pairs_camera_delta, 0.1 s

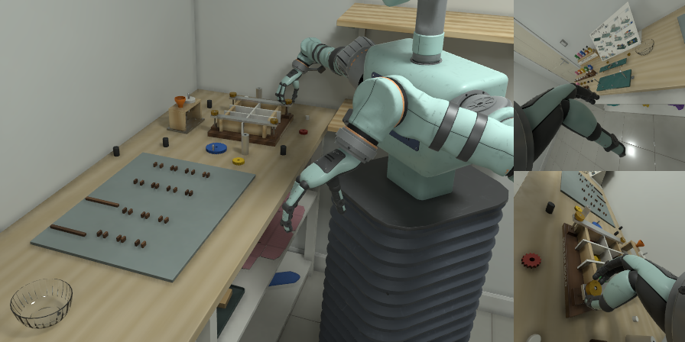R 116 -263 2040, -2 89 46, -88 20 -43, 30, tips 12 18 104, 20 60 105, 5 61 105. L 89 69 853, -2 88 48, 91 -19 38, 81, tips 13 10 103, 18 -89 104, 3 -90 105. Base. Camera 828, 2 -88 -48

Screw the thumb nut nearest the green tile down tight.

R: position x=+1 y=+0 z=+0 rotation rx=+0.1 ry=+0.1 rz=-0.7 thumb thumb_x=-1 thumb_y=+1 thumb_z=+0 index index_x=+0 index_y=+1 index_z=+0 middle middle_x=+0 middle_y=+0 middle_z=+0 | L: position x=+0 y=+0 z=+0 rotation rx=+0.0 ry=+0.0 rz=+0.1 | base forward=+0 left=+0 turn_left=+0.0
